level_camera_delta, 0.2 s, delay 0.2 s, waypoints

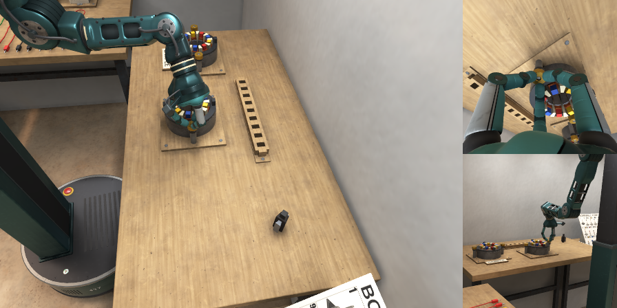R -82 574 560, -1 100 0, -59 0 81, 15, tips 0 -15 147, 12 7 148, -15 9 149. Base. Camera 665, 4 78 62, 100 -5 0

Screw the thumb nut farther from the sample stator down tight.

R502506500500607499503t500493503i501500501m501499500 B500500500
